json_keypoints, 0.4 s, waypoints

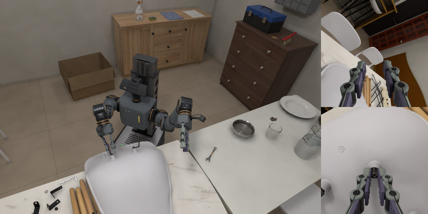R 631 125 147, 50 53 -68, 46 -83 -31, 11. L 599 495 343, 93 27 -25, 33 -33 88, 30. Camera 1198 553 1091, -71 -22 -67, -35 94 6
{"right": {"points": [570.6, 61.1, 228.4, 624.1, 137.7, 151.5, 638.3, 111.8, 141.8]}, "left": {"points": [488.0, 462.1, 372.6, 607.9, 486.8, 365.0, 591.0, 503.2, 320.4]}}

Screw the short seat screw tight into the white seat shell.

{"right": {"points": [570.1, 61.1, 229.0, 625.7, 136.6, 152.8, 636.0, 112.8, 142.0]}, "left": {"points": [488.4, 462.5, 374.1, 608.4, 486.3, 365.2, 591.2, 503.1, 320.9]}}
